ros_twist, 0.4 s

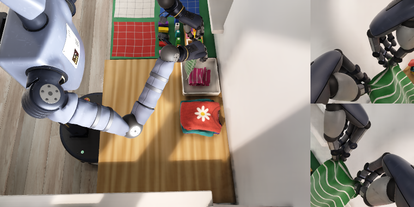R 612 66 1050, 28 14 -95, 82 47 32, 0, tips 19 45 121, 25 59 126, 4 56 125, -13 50 122, -27 52 109. L 613 146 1058, 26 -25 -93, -88 34 -34, 0, tips 15 -38 126, 22 -51 126, 3 -48 126, -13 -46 122, -28 -49 109. Base. Camera 403 -534 1985, 2 37 -93, 100 -3 1

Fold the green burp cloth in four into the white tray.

right_twist: {linear: {x: 0.000, y: 0.000, z: 0.000}, angular: {x: 0.00, y: 0.00, z: 0.00}}
right_gripper: {position: 0.000}
right_thumb: {thumb_x: 0.000, thumb_y: 0.000, thumb_z: 0.000}
right_index: {index_x: 0.000, index_y: 0.000, index_z: 0.000}
right_middle: {middle_x: 0.000, middle_y: 0.000, middle_z: 0.000}
right_ring: {ring_x: 0.000, ring_y: 0.000, ring_z: 0.000}
right_little: {little_x: 0.000, little_y: 0.000, little_z: 0.000}
left_twist: {linear: {x: 0.000, y: 0.000, z: 0.000}, angular: {x: 0.00, y: 0.00, z: 0.00}}
left_gripper: {position: 0.000}
left_thumb: {thumb_x: 0.000, thumb_y: 0.000, thumb_z: 0.000}
left_index: {index_x: 0.000, index_y: 0.000, index_z: 0.000}
left_middle: {middle_x: 0.000, middle_y: 0.000, middle_z: 0.000}
left_ring: {ring_x: 0.000, ring_y: 0.000, ring_z: 0.000}
left_little: {little_x: 0.000, little_y: 0.000, little_z: 0.000}
cmd_vel: {linear: {x: 0.000, y: 0.000}, angular: {z: 0.000}}
